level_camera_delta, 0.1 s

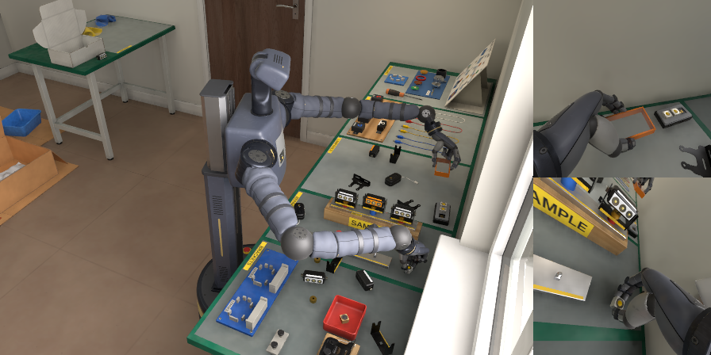R 460 1173 1121, 8 99 -8, 69 0 72, 17, tips 15 28 124, 24 61 126, 6 60 126, -10 40 60, -21 40 55. L 700 1097 1597, -19 82 -54, -94 0 34, 48, tips 16 -14 124, 24 -77 125, 6 -77 125, -10 -43 55, -22 -42 50. Base. Camera 1208, -1 58 81, 100 1 0

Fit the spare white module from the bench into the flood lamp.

R500455500500509500485t501515496i499492498m499491497r500501497l500500498 L500500500500500500485t505448480i498527493m499525491r500501501l501501501 B500500500
